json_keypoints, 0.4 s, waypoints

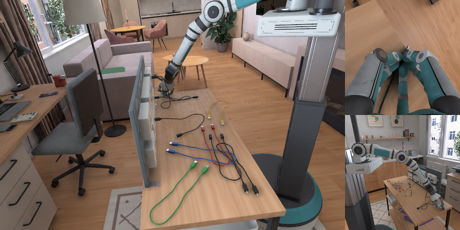R 783 33 819, 51 -33 -79, -72 -67 -18, 12, tips 0 -15 146, 13 -4 146, 8 11 146, -7 13 146, -13 -6 146. Base. Camera 21 1221 1410, 45 -75 -48, -88 -47 -9
{"arm": {"points": [721.5, 73.2, 914.3, 794.3, 44.1, 822.0, 770.8, 22.5, 816.0], "thumb": [0.0, -14.5, 145.8], "index": [12.7, -4.3, 145.6], "middle": [8.0, 11.0, 145.7], "ring": [-7.3, 12.5, 145.5], "little": [-13.1, -5.5, 145.5]}, "base": [0.0, 0.0, 0.000]}

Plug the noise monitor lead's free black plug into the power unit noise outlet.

{"arm": {"points": [721.8, 73.2, 916.4, 790.3, 39.9, 823.1, 775.8, 26.6, 819.4], "thumb": [0.0, -12.8, 144.6], "index": [9.4, -2.9, 144.2], "middle": [6.4, 8.2, 144.5], "ring": [-6.1, 9.3, 144.3], "little": [-10.7, -3.7, 144.5]}}
